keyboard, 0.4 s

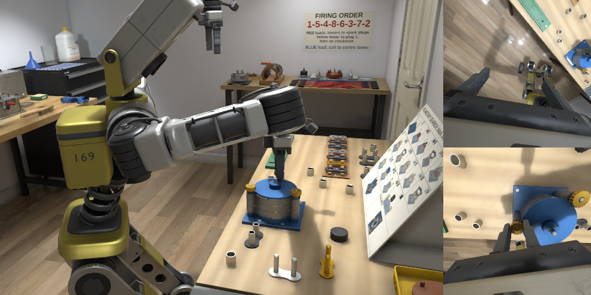R 150 444 992, 0 100 0, -2 0 -100, 26. L -33 137 1343, 0 100 0, 24 0 -97, 110. Base. Camera 1366, -1 35 94, 100 3 0

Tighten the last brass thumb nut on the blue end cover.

R> w1 e48 x26
